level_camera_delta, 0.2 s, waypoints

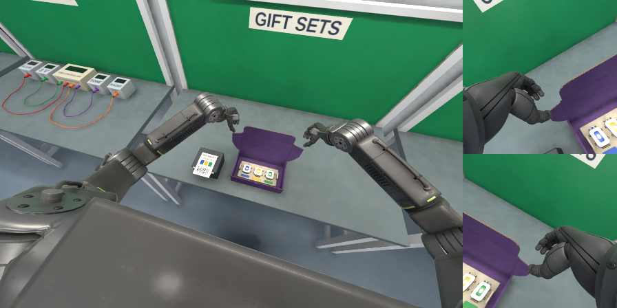R 283 513 387, -27 96 8, 29 0 96, 30, tips 13 18 104, 18 61 106, 3 61 105, -10 61 102, -23 63 92. L 15 523 467, 26 96 -8, -28 0 -96, 30, tips 13 -18 105, 17 -60 105, 4 -61 105, -10 -61 102, -24 -63 92. Base. Head 17 57. Camera 744, 0 84 54, 100 0 0

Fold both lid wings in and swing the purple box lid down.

R496515502501500499501t500500500i500500500r500500500l500500500 L502505499500500500499t500500499i500500500m500499500r500500500l500500500 B500500500 E499500
